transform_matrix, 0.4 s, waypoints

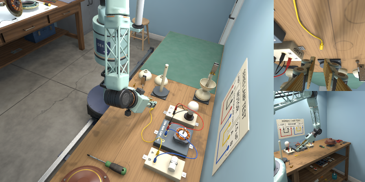R 498 540 85, -75 26 -61, -34 -94 1, 24. Base. Camera 1270 711 840, -71 -25 -66, -40 91 10
matrix: 0.570 -0.339 -0.749 0.498 -0.212 -0.941 0.264 0.540 -0.794 0.009 -0.608 0.085; gripper: 0.024
base: 0.000 0.000 0.000

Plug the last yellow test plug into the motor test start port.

matrix: 0.575 -0.301 -0.761 0.481 -0.185 -0.954 0.238 0.545 -0.797 0.004 -0.604 0.028
